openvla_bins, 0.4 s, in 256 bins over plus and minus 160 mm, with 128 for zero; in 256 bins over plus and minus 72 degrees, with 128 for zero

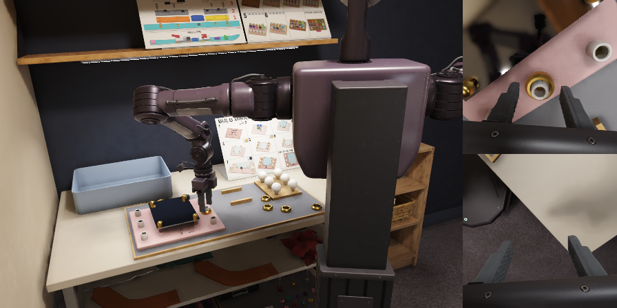R 505 67 1342, 4 94 34, 28 -33 90, 69. L -95 189 1331, 4 94 34, 35 -33 88, 50. Base. Camera 1459, -4 -94 -34

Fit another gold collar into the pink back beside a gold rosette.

128 128 128 128 128 128 160 82 89 140 130 162 140 124 128 128 128
